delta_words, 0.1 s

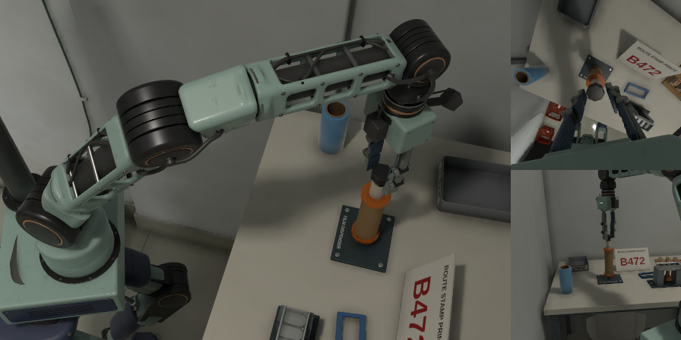R 211 873 593, 0 100 0, 47 0 -88, 46. Base. Camera 1116, 0 83 56, 100 1 0

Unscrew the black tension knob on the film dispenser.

R right 0 tipaway 0 B500500500
